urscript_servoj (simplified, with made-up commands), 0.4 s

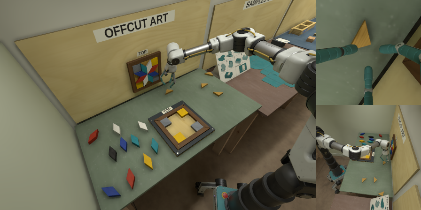R joints 85 68 -100 81 81 -70 62, 589 -604 72, 11 -12 -99, 68 -71 17, 41, tips 0 -28 199, 23 15 200, -22 13 199. Torso joints 431. Base. Camera 452 277 788, 17 -66 -73, -98 -20 -5
servoj([1.4791, 1.1863, -1.7462, 1.4161, 1.4130, -1.2193, 1.0852])
rq_move(195)
set_thumb([0.000, -0.028, 0.199])
set_index([0.023, 0.015, 0.200])
set_middle([-0.022, 0.013, 0.199])
set_torso([0.431])
set_base([0.000, 0.000, 0.0000])

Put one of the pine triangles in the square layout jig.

servoj([1.4424, 1.0692, -1.7149, 1.1778, 1.6027, -1.3013, 0.9311])
rq_move(196)
set_thumb([0.000, -0.027, 0.199])
set_index([0.023, 0.014, 0.200])
set_base([0.000, 0.000, -0.0002])
